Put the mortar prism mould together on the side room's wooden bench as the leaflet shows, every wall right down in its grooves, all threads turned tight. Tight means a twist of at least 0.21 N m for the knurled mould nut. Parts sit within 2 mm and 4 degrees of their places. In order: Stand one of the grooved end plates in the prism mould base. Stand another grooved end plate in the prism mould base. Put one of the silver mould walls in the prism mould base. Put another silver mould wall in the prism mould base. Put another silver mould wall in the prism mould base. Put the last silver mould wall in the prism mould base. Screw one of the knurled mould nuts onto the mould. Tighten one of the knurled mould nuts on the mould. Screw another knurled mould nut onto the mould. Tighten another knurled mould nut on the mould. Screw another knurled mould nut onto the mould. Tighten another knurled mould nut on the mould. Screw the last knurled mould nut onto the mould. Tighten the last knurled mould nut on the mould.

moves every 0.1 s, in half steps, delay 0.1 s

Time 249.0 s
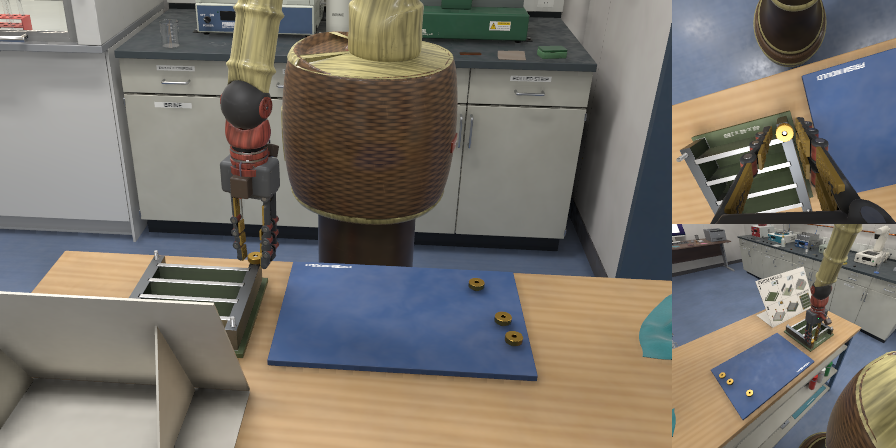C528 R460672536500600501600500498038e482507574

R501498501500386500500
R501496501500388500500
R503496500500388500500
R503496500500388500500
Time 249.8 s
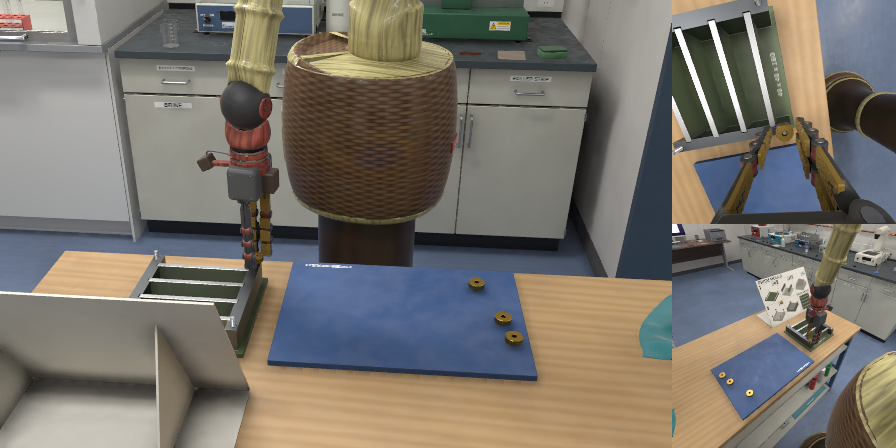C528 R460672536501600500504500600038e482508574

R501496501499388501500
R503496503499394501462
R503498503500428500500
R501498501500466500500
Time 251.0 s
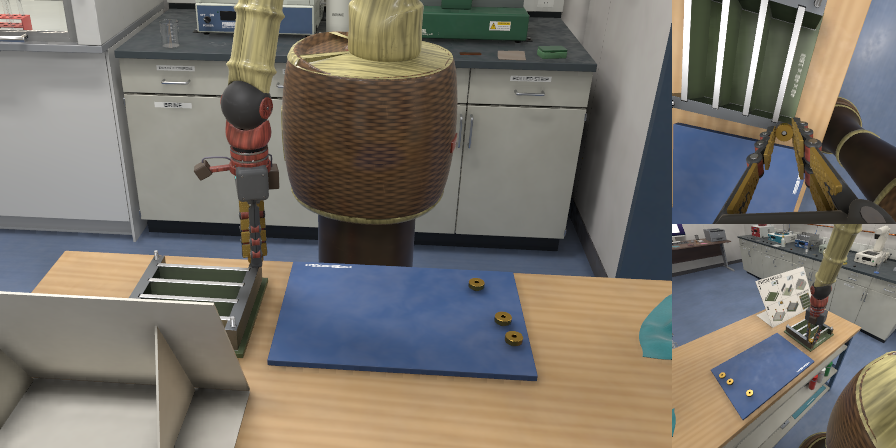C528 R460672536500600500502500600026e482508575

R500496503500612500500
R500496503500612500500
R500496503500614500500
R500496503500614500500
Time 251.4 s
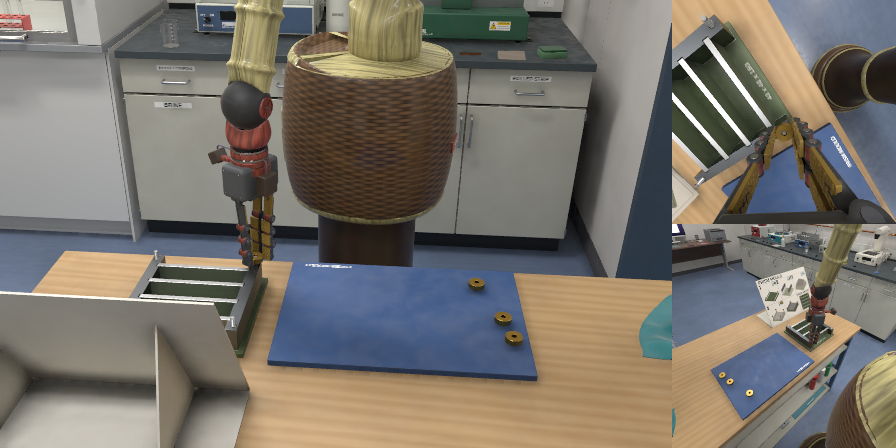C528 R460672536500600500574500567026e482508575

R500496503500614500500
R502496504500612500500
R502496504500612500500
R502496504501614499500
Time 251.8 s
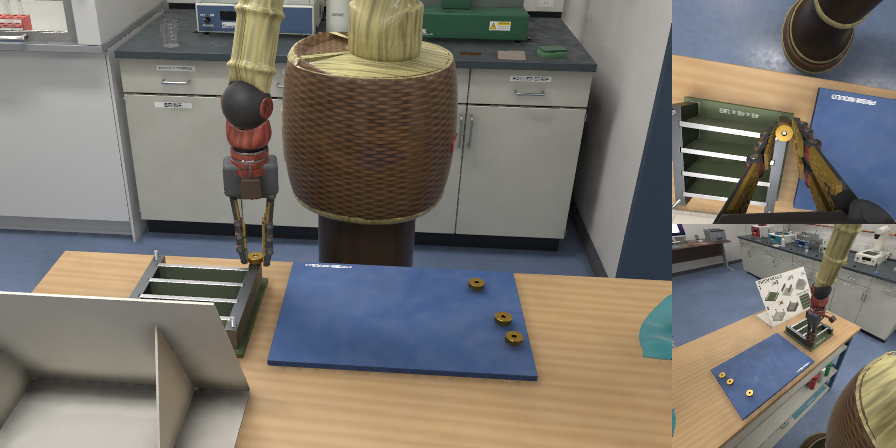C528 R460672536500600500598500481026e482508575

R502496504500614500500
R502496504500612500500
R503496503500612500500
R503496503500614500500
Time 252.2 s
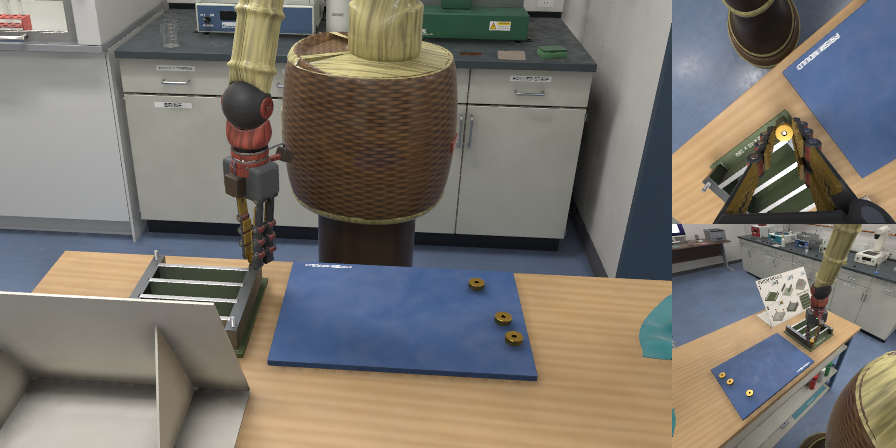C528 R460672536500600500561500421026e482508575

R503496503500614500500
R503496503500612500500
R503496503500612500500
R503496503500614500500
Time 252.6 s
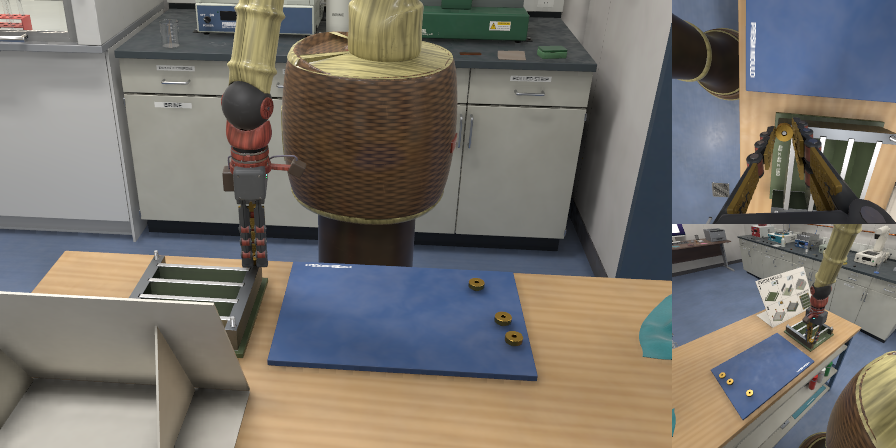C528 R461672536500600501484501401026e482508575

R503496503500614500500
R503496503500612500500
R503496503500612500500
R503496503500614500500
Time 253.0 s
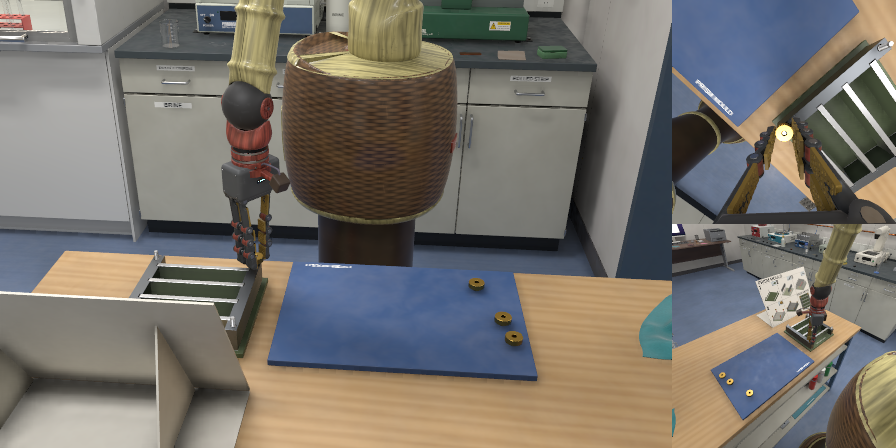C528 R461672536500600501417500445026e482508575

R501496501500614500500
R501496501500606500512
R501496501500572500500
R501496501500534500500
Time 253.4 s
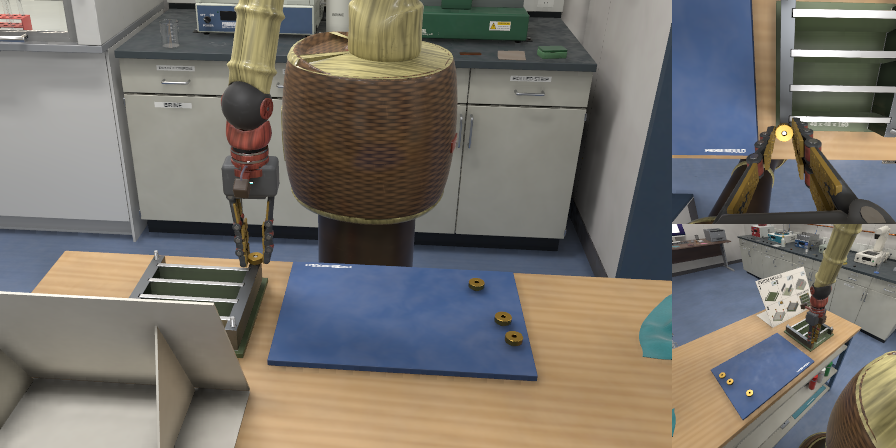C528 R461672536500600501403500523026e482508575

R503496503500510500500
hold
hold
hold
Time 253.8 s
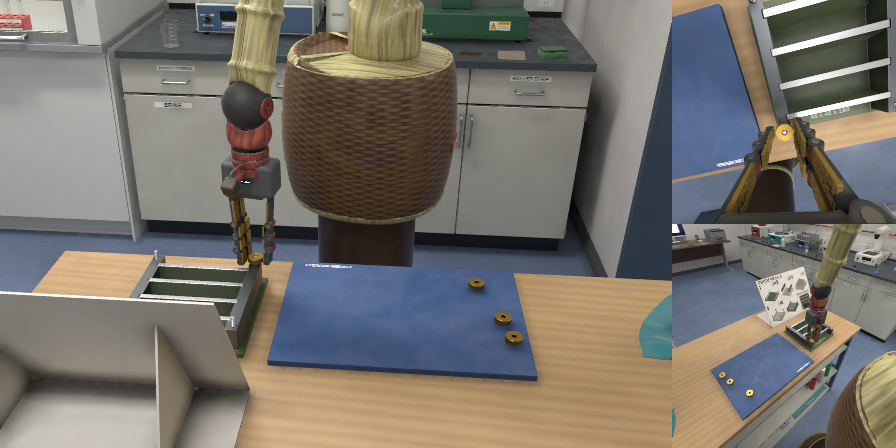C528 R461672536500600501404500527038e482508575

hold
hold
R501498501500454500500
R501498501500408500500
R501496501500388500500
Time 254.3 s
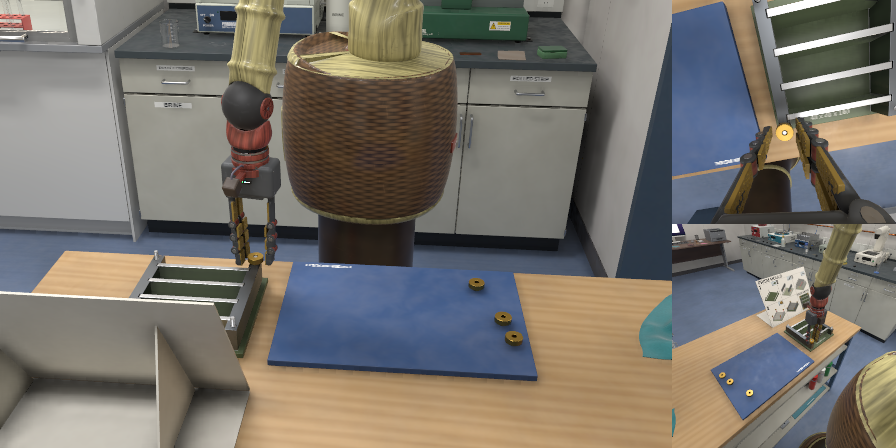C528 R461672536500600501400500495038e482508575

R501496501500388500500
R502496504500388500500
R502498504499388499500
R500496503499388499500
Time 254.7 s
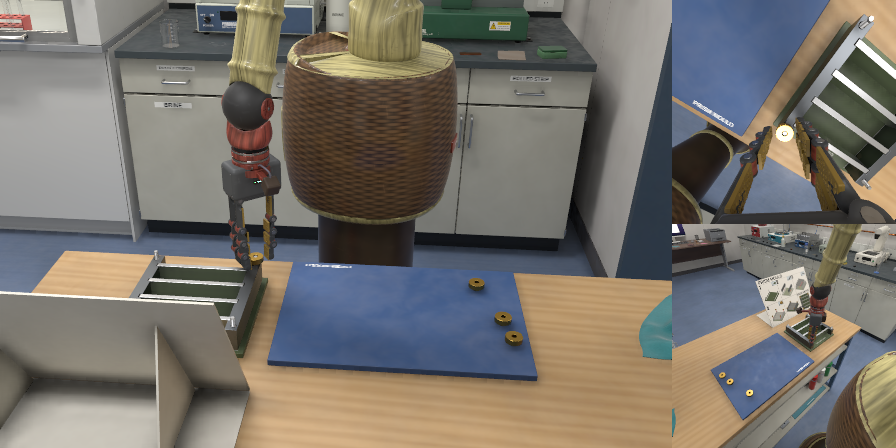C528 R461672536500600501435501424038e482508575

R500496503500388500500
R499496501500386500500
R501498501500386500500
R501498501500388500500
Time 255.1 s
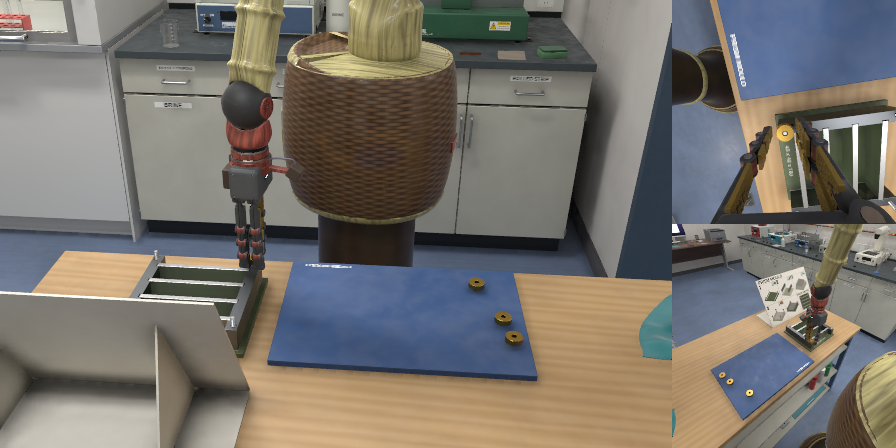C528 R461672536501600501502501400038e482508575

R500498503500388500500
R499496501500388500500
R500496500500386500500
R501496501500386500500
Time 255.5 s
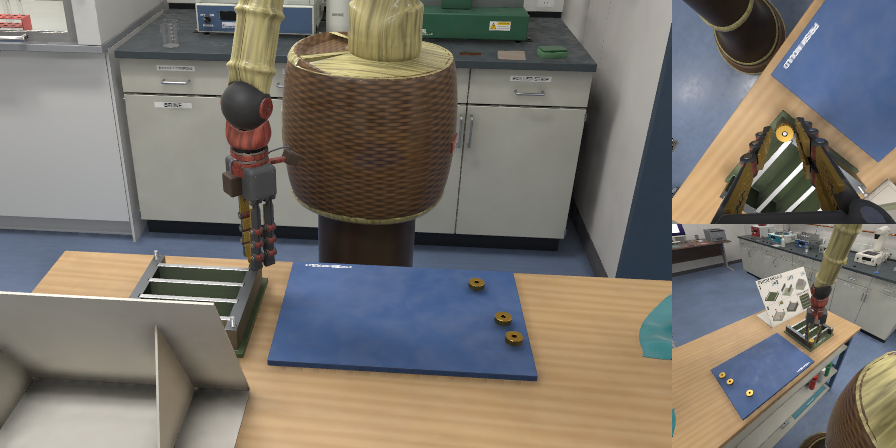C528 R460672536500600501574500433038e482508575

R501498501499388499500
R501498501499388499500
R500496500499388501500
R500496500499386501500
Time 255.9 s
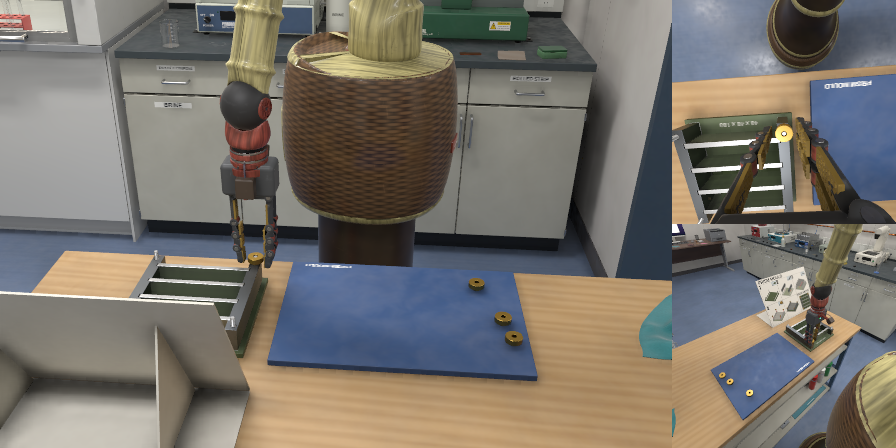C528 R460672536501600501600499509038e482508575

R501496501500386500500
R501498501500388500500
R501498501500388500500
R501498501500388500500
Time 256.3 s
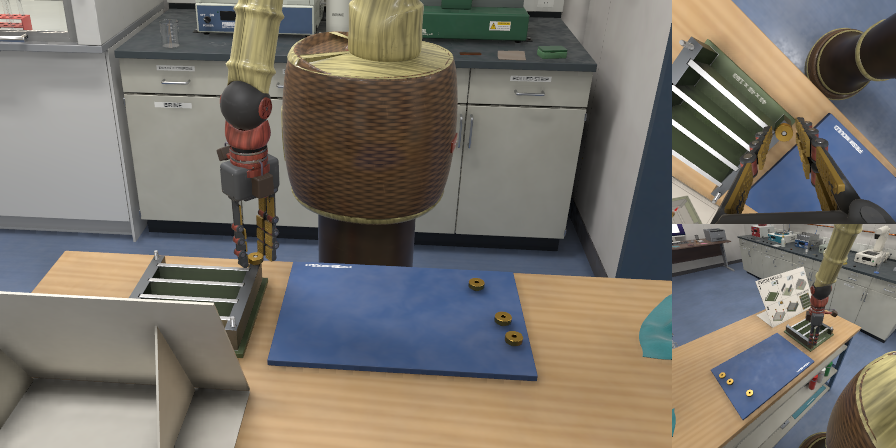C528 R460672536501600501561499579038e482508575

R503496500500388500500
R504496501499386501500
R503496503499386501500
R503498503500388500500
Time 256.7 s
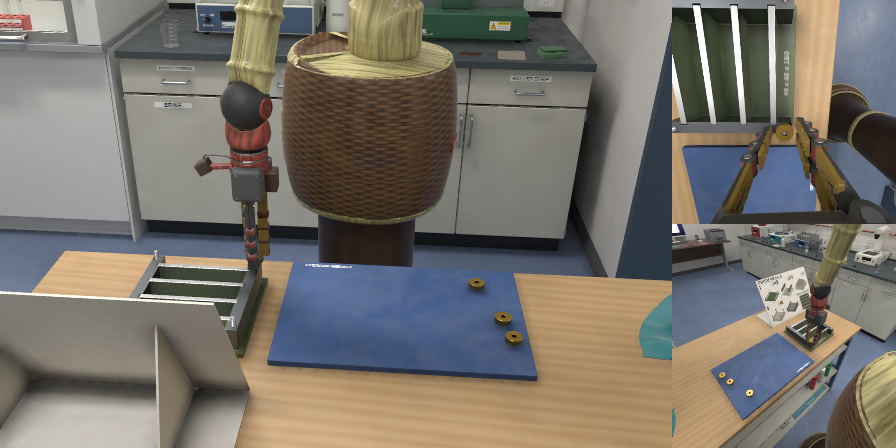C528 R461672536500600501473499596038e483508575

R501496501500394500462
R501496501500428500500
R501496501500466500500
hold
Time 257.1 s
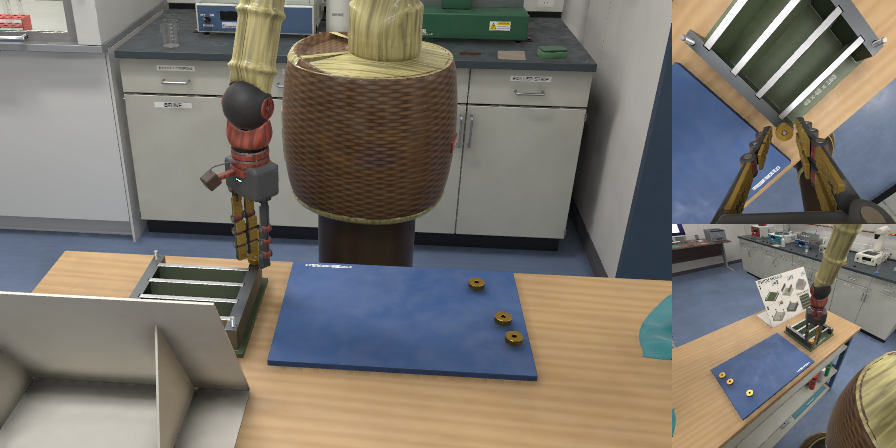C528 R461672536500600501429499570038e483508575

R501498501500506500500
R501498501500546500500
R501498501500588500500
R501498501499610499500
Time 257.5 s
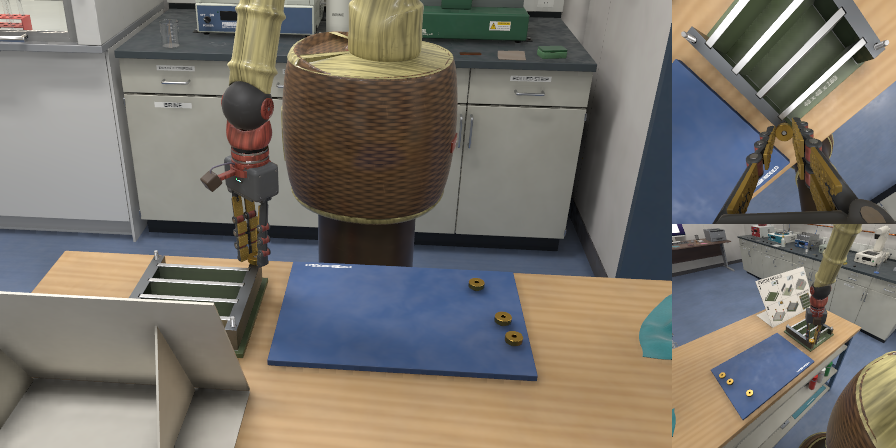C528 R461672536500600501444499583026e483508575

R501498501500612500500
R501498501500612500500
R500498503500614500500
R500498503500614500500
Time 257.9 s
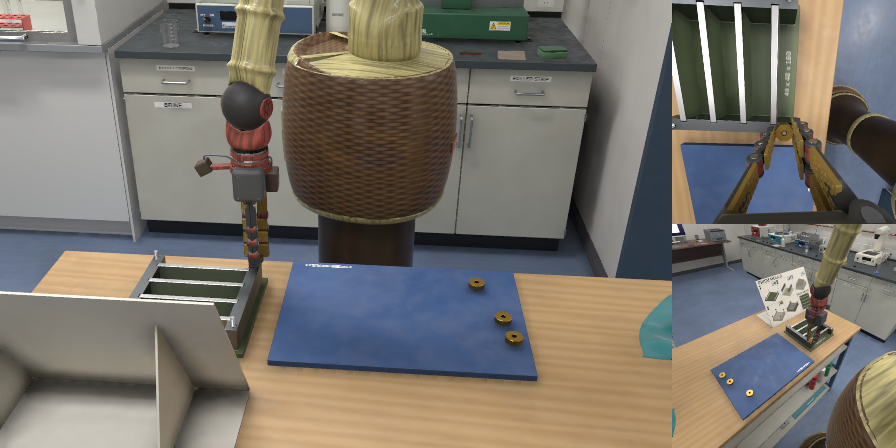C528 R460672536500600501532499595026e482508575

R500498503500614500500
R500498503500612500500
R500498503500612500500
R502498504500612500500
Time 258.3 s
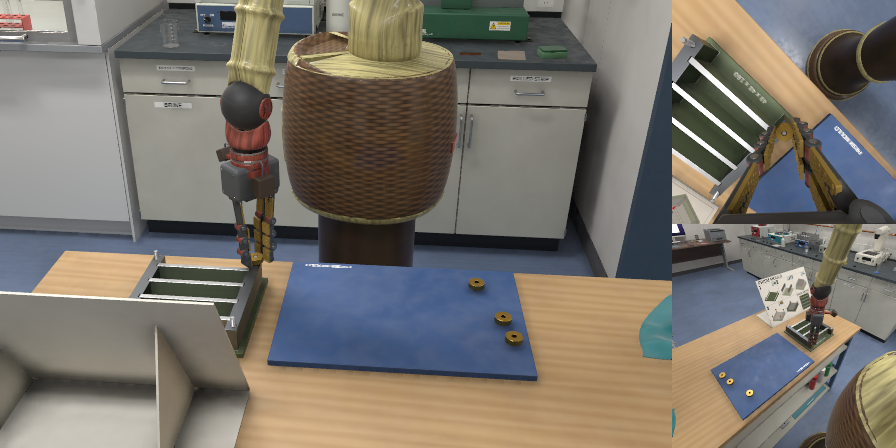C528 R460672536500600501591499541026e482508575

R502498504500614500500
R502498504500614500500
R502498504500614500500
R502498504500612500500
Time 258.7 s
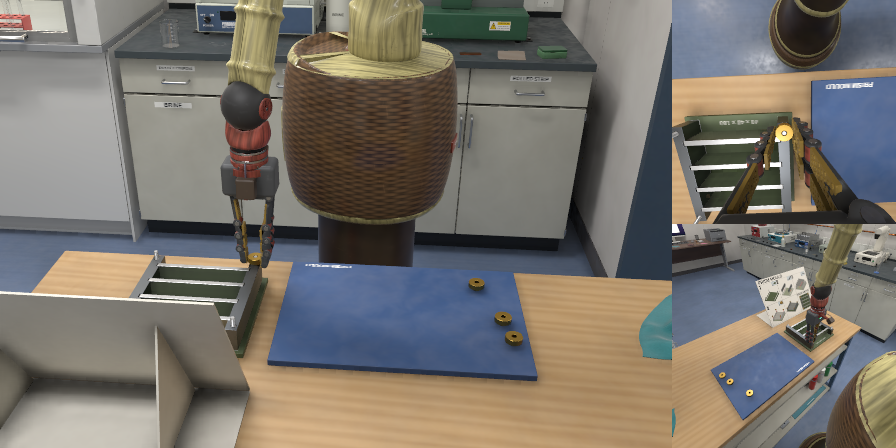C528 R460672536500600500592500461026e482508575

R502498504500612500500
R503498503500612500500
R503498503500614500500
R503498503500614500500
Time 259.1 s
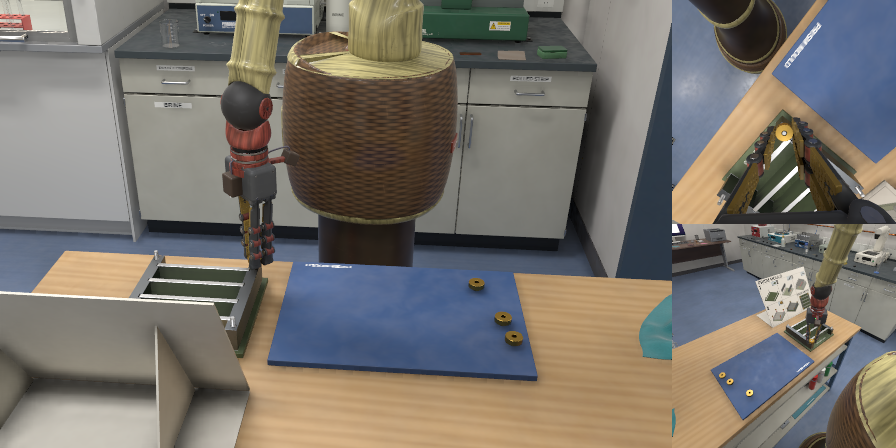C528 R460672536500600500544500410026e482508575

R503498503500612500500
R503498503500612500500
R503498503501614499500
R503498503501614499500
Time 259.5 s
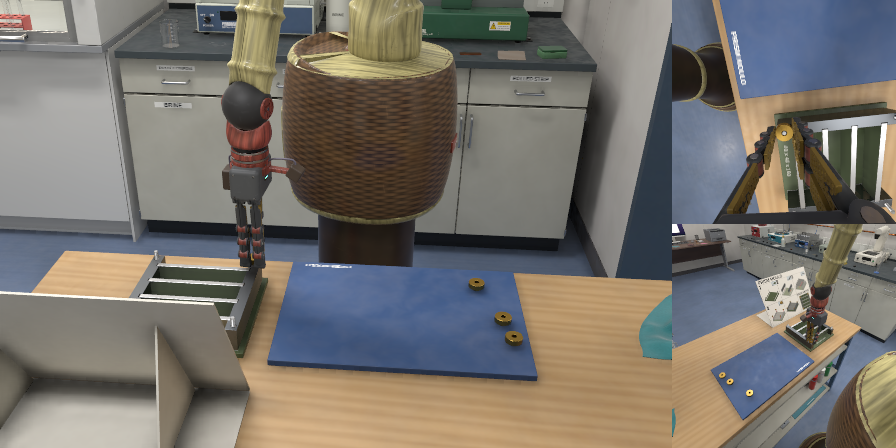C528 R461672536500600500464500407026e482508575

R503498503500612500500
R504498501500612500500
R504498501500614500500
R503498500500614500500
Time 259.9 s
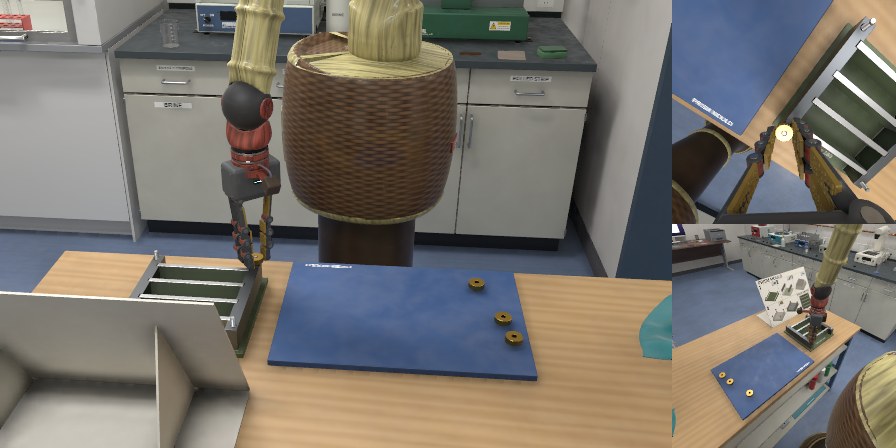C528 R461672536500600500407500463026e482508575

R503498500500606500512
R501498501500570500500
R501498501500534500500
hold
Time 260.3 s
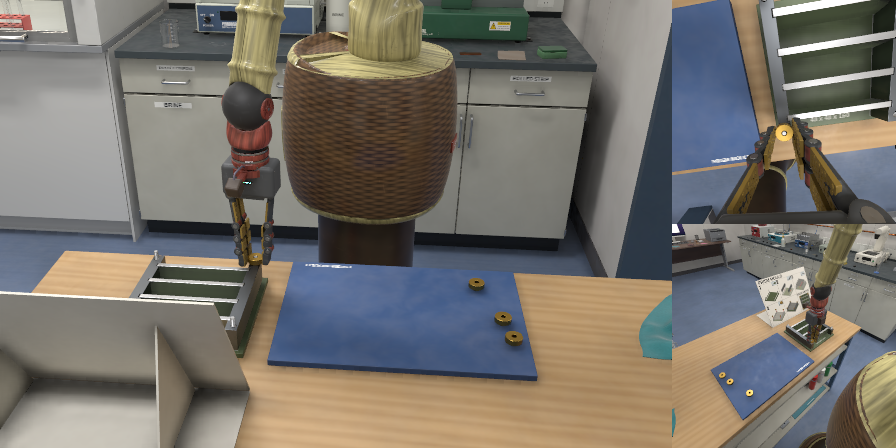C528 R461672536500600500403500525026e482508575

hold
hold
hold
hold
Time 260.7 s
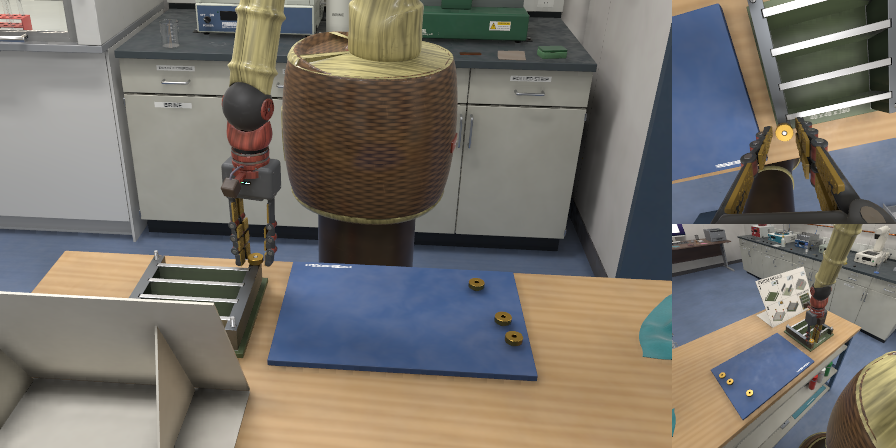C528 R461673536500600500404500527038e482508575

R501496501
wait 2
R501496501500454500500
R501496501500408500500
R501496501500388500500
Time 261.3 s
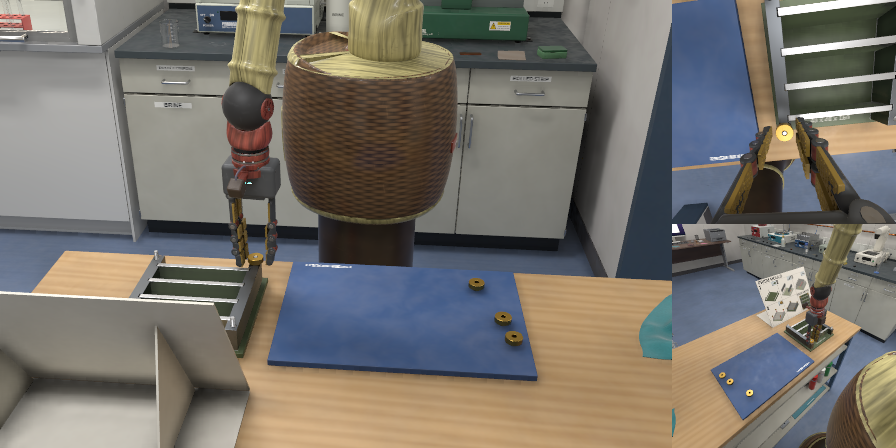C528 R461672536500600500400500495038e482508575

R503498503500388500500
R502498504500388500500
R500496503500388500500
R500496503500388500500
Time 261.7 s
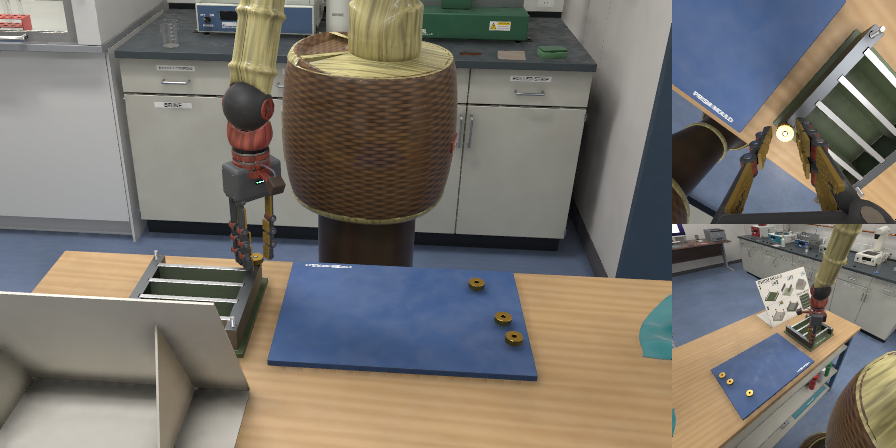C528 R461672536500600500435500424038e482508575

R500496503500388500500
R500498503500386500500
R500496500500386500500
R501498501500388500500
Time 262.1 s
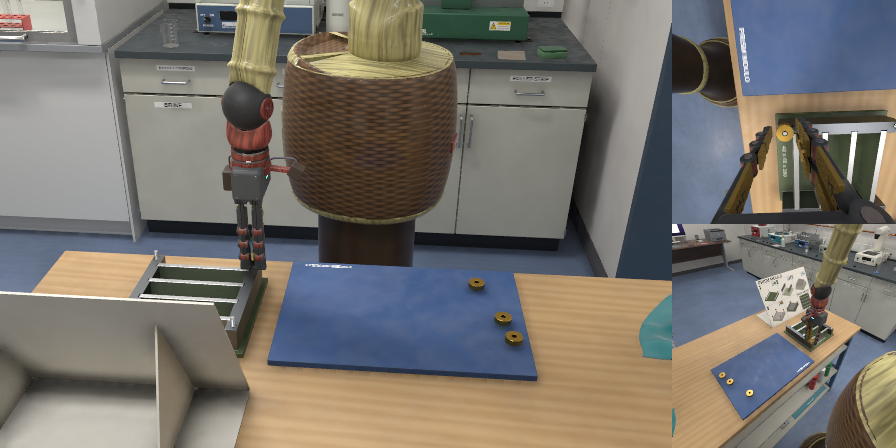C528 R461672536500600501512501401038e482508575

R501496501500388500500
R500498503500388500500
R499496501500386500500
R500498503500386500500
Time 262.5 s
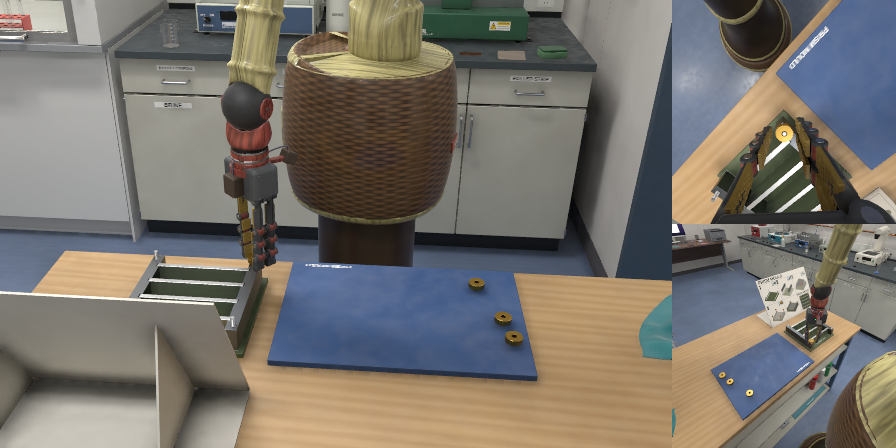C528 R460672536500600501581500441038e482508575

R500496500500388500500
R501498501500388500500
R500496500500388500500
R501498501500388500500
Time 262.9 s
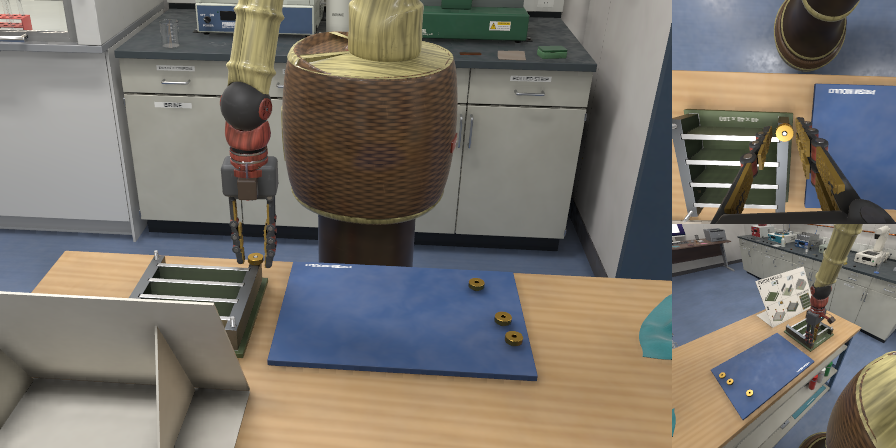C528 R460672536500600501596499529038e482508575

R503496500500386500500
R504498501500386500500
R501496501499388499500
R501498501499388499500
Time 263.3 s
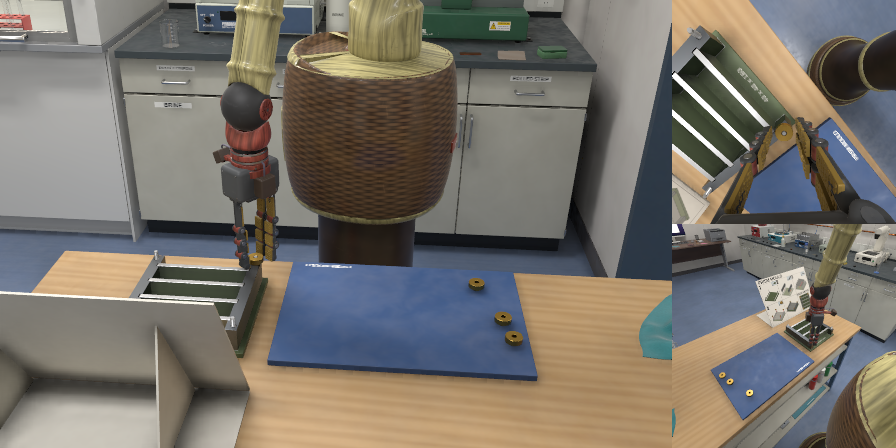C528 R460672536501600501553499585038e482508575

R501496501499388501500
R501498501499386501500
R501496501500386500500
R501496501500388500500
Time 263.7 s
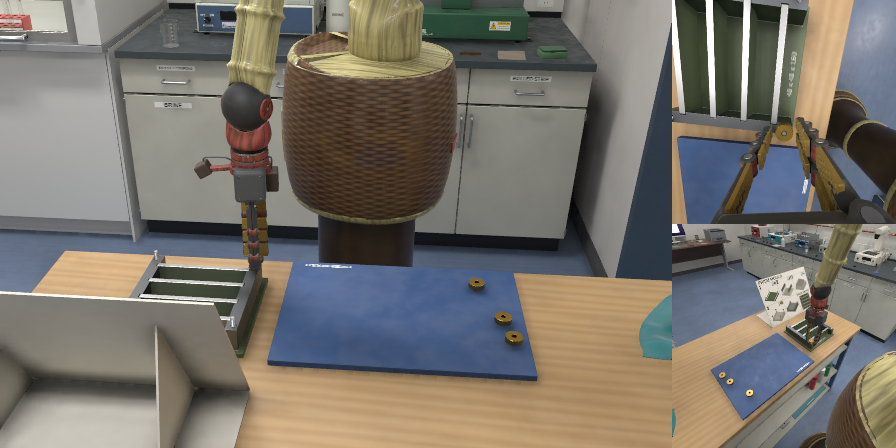C528 R460672536500600501464499593038e482508575

R503496500500394500462
R503498503500428500500
R503498503500466500500
hold
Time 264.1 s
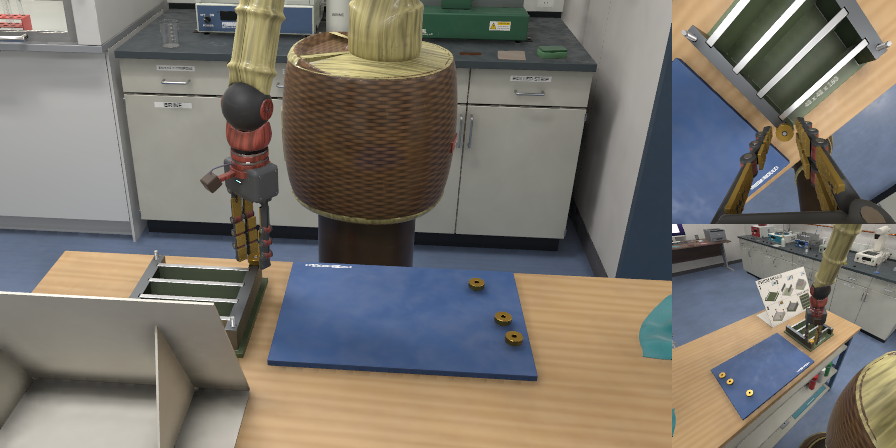C528 R461673536500600501428500569038e482508575

R501496501500506500500
R501496501500546500500
R500496500500588500500
R500496500499610501500
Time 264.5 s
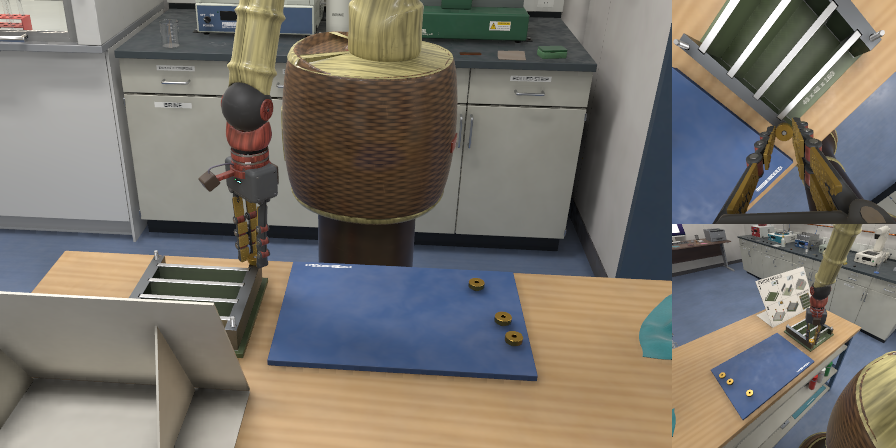C528 R461673536501600501452499588026e482509575

R500496500499614501500
R499496501500614500500
R499496501500614500500
R500496503500612500500
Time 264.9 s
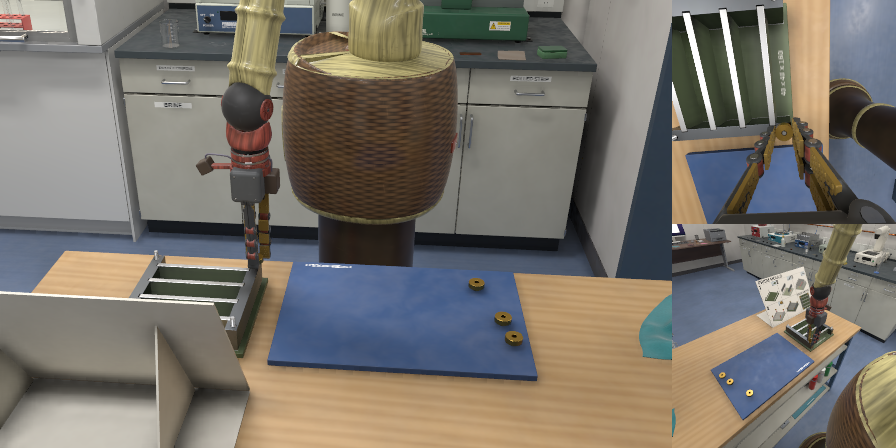C528 R461673536500600501533499594026e482509575

R500496503500612500500
R500496503500614500500
R500496503500614500500
R502496504500614500500
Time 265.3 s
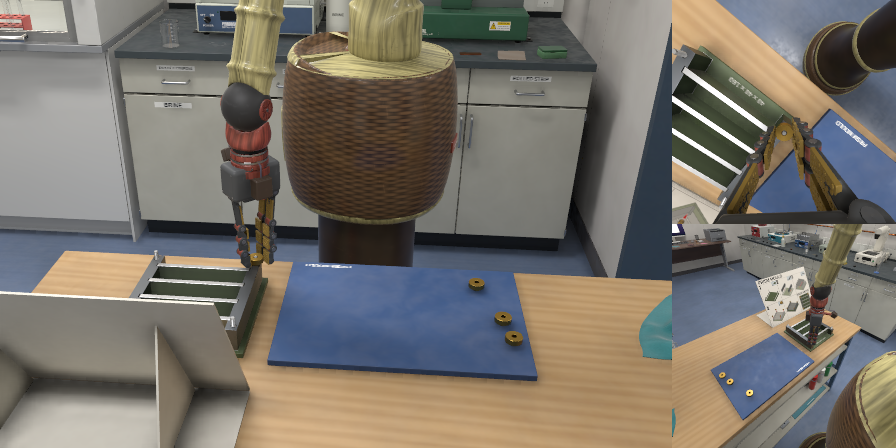C528 R460673536500600500592499540026e482509575

R502496504500614500500
R502496504500614500500
R502496504500612500500
R502496504500612500500
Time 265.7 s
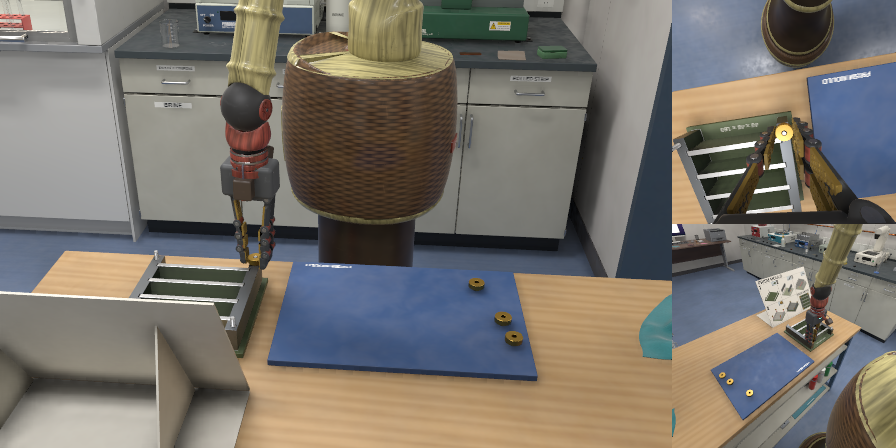C528 R460673536500600500592500460026e482508575

R503496505500614500500
R503496505500614500500
R504496504500614500500
R504496504501614499500
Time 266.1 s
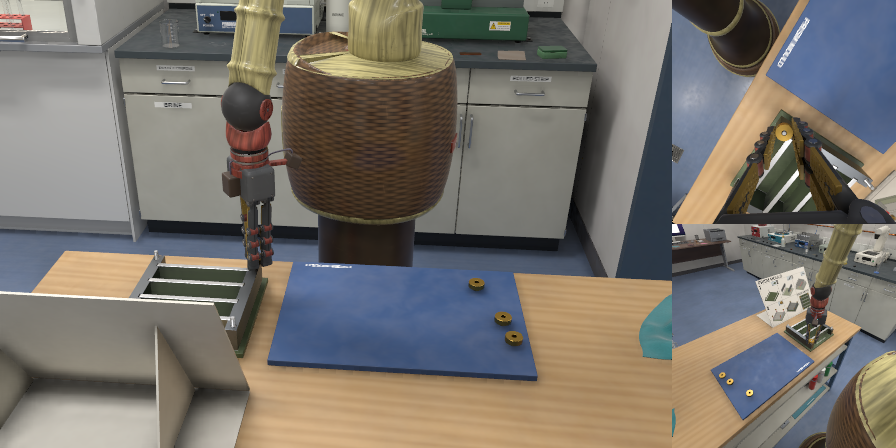C528 R460673536500600500523500403026e482508575

R504496504501614499500
R503496503500614500500
R503496503500614500500
R503496503500614500500
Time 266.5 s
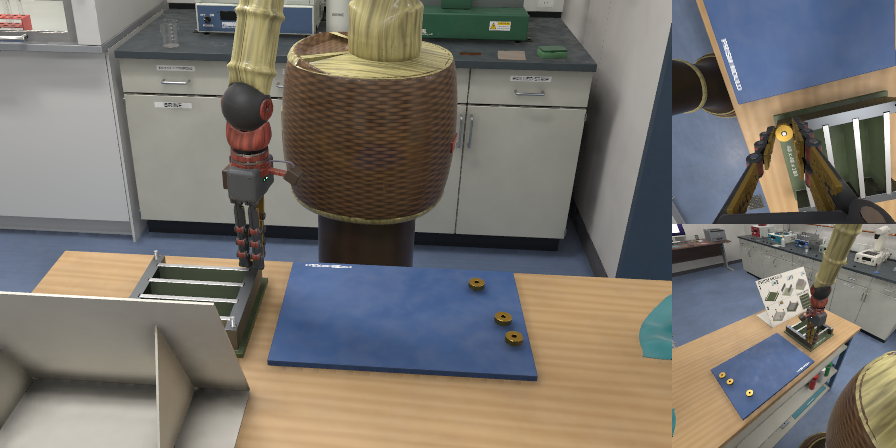C528 R461673536500600501445500417027e483508575

R502496504500616500500
R503498503500616500500
R503498503500612500500
R501498501500590500500
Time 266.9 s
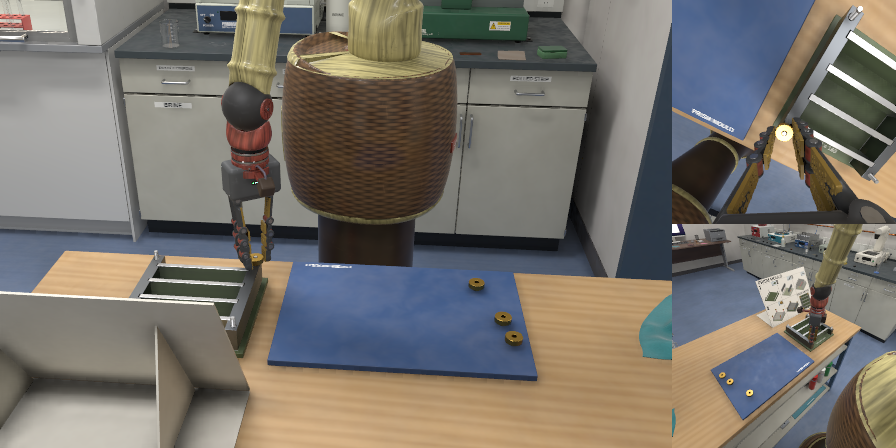C528 R461672536500600500402500482027e482508575

R504498501500566500500
R503498503500536500500
R503498503500514500500
hold
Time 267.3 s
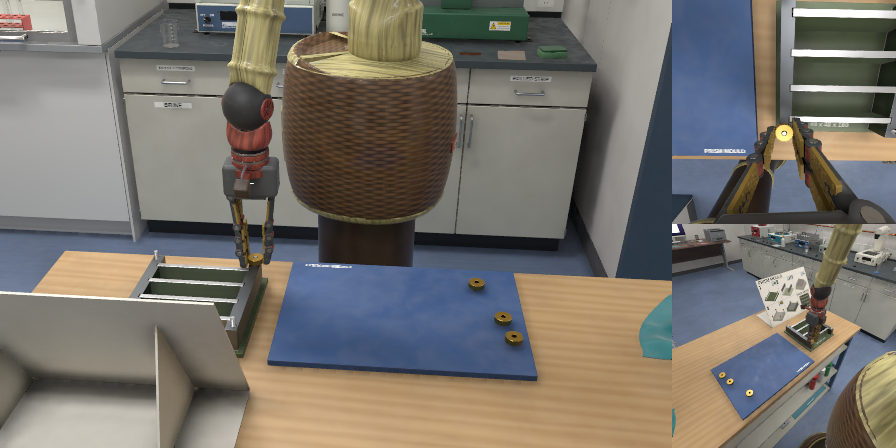C528 R461673536500600500400500504026e482508575

hold
R501498501500516500500
R501498501500528500500
R501498501500524500500
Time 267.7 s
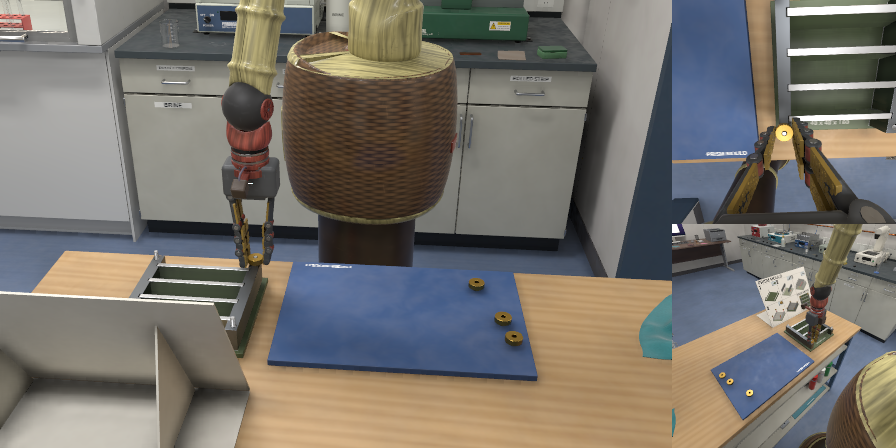C528 R461673536500600500401500516026e482508575

hold
hold
R503496503500502500500
R503496503500506500500
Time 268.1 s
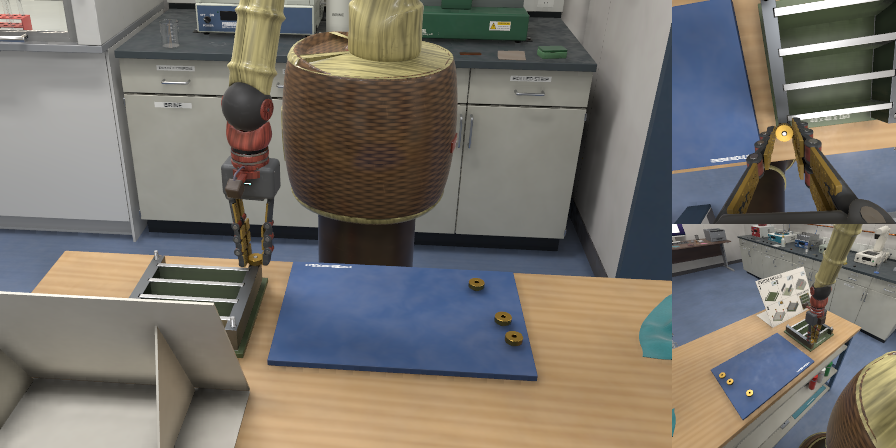C528 R461673536500600500402500518026e482508575

hold
R503496503500506500500
hold
hold
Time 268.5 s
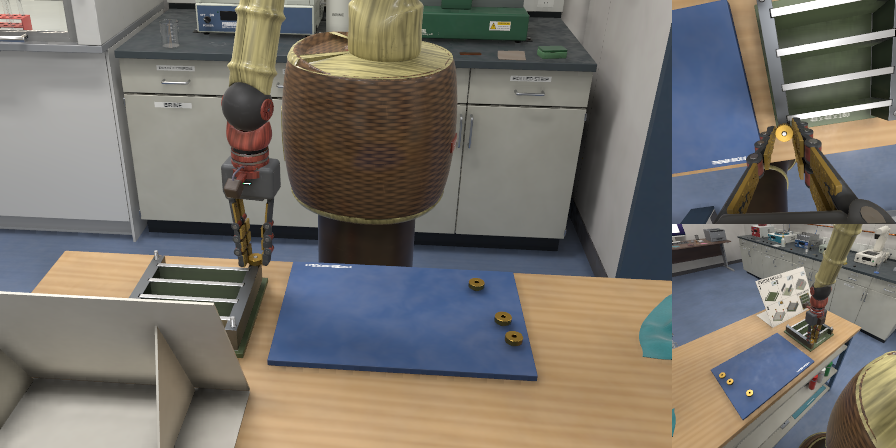C528 R461673536500600500402500521026e483508575

hold
hold
hold
R503496503500502500516
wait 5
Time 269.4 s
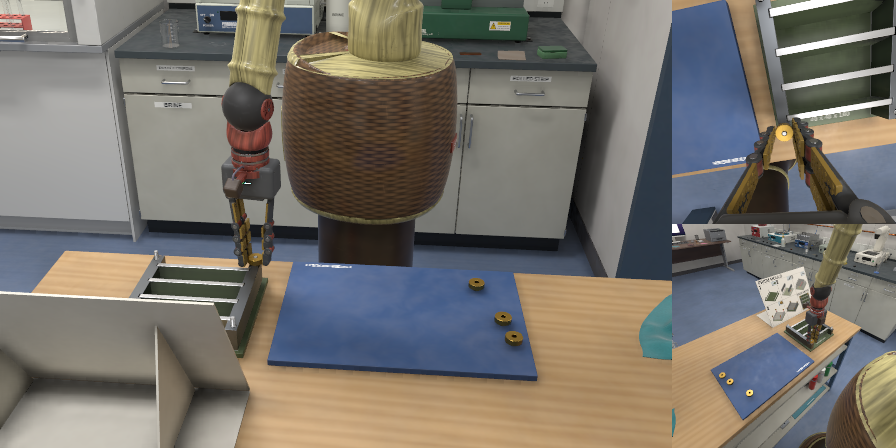C528 R461673536500600500402500522033e483508575

hold
R500498500
hold
hold
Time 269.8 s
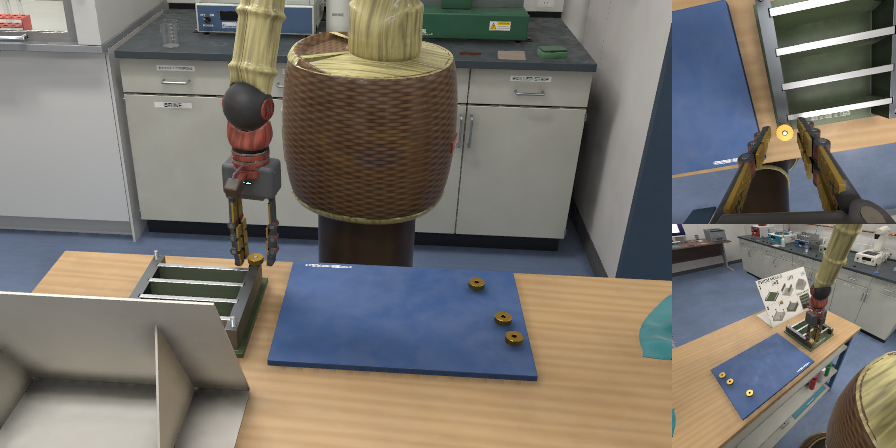C528 R461673536500600500402500522042e483508575

hold
R501494501500454500504
R501494501500408500500
R501492501500386500500
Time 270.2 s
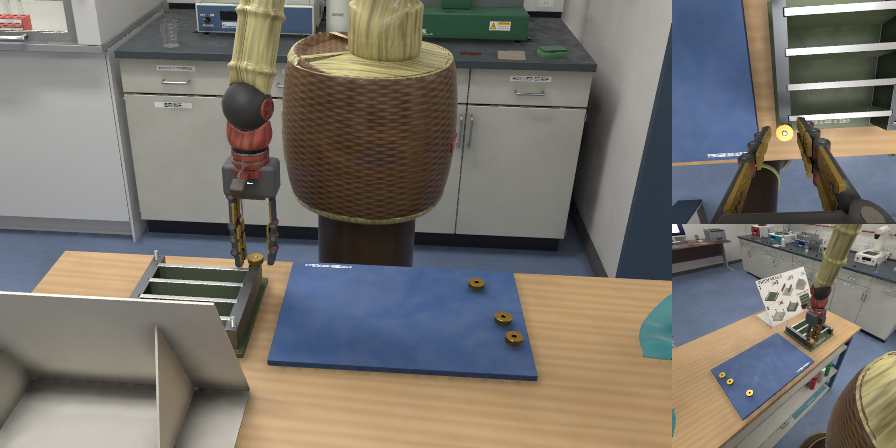C528 R461672536500600500400500490042e483508575

R503492503500386500500
R501492501500386500500
R501494501500386500500
R500494503500386500500
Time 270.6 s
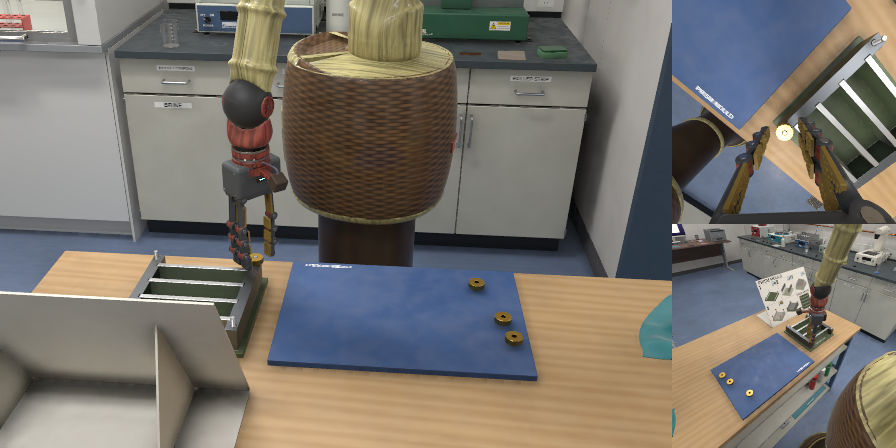C528 R461671536500600500440500420046e483507575

R500492503500386500500
R501492501500386500500
R501492501500386500500
R501494501500386500500
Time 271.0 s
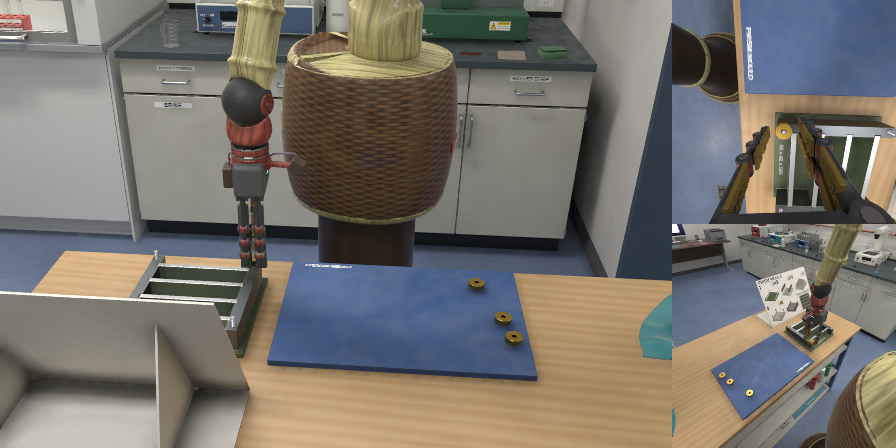C528 R461670536500600500519500402046e483507576

R501494501500386500500
R501492501500386500500
R501490501500392500500
R509486502500426500500
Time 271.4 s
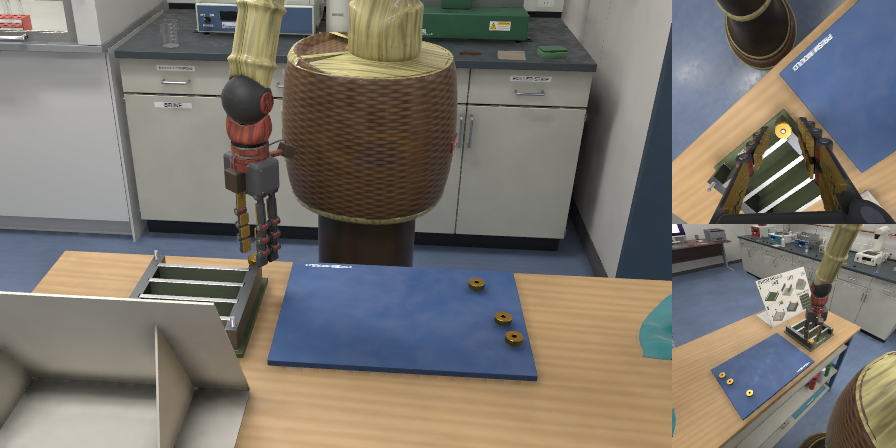C528 R461669536500600501588500453046e483506576

R521482500500462500500
R551480497500474500500
R581484497500470500500
R600490496500466500500
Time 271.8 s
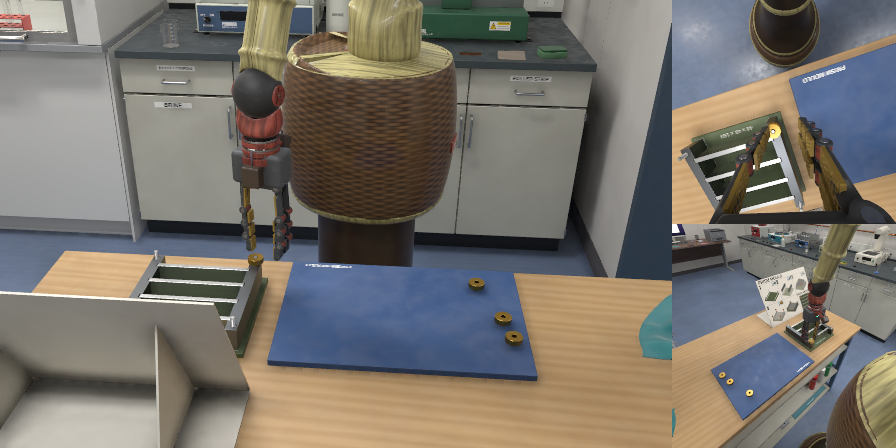C528 R470666535500600501596500471046e490503576

R609496495500466500500
R612498495500466500500
R612498495500466500500
R610498494500466497500
